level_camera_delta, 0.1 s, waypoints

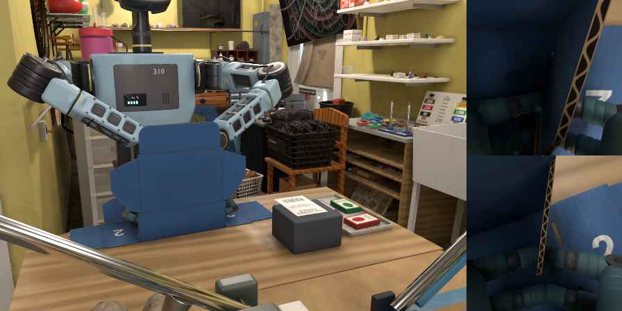R -212 411 896, 2 88 -48, -100 0 -3, 0, tips 19 -8 108, 19 5 108, -19 5 101, -19 -5 101. L -55 419 967, 0 100 0, 92 0 38, 0, tips 19 7 106, 19 -6 106, -19 -7 106, -19 7 106. Base. Camera 1290, 0 24 97, 100 1 0

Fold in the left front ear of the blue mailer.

R500500497496499500500t500498500i500502500m500502500r500498500 L500511499501500500500t500487490i500519483m500519483r500481483 B500500500
